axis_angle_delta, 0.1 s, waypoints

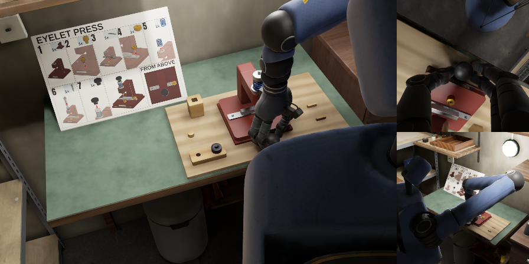R 527 129 46, 0 0 -100, -71 71 0, 33, tips 0 -28 176, 15 28 178, -15 26 178. Base. Camera -296 183 932, 68 13 -72, 9 -99 -9

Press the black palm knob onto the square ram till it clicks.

position: 0.0 0.0 0.1; rotation: -0.02 -0.07 1.00 0.3; gripper: 1.8; thumb: 0.0 2.1 -0.7; index: 0.0 -1.8 -0.6; middle: 0.0 -1.6 -0.5
base: 0.0 0.0 0.0
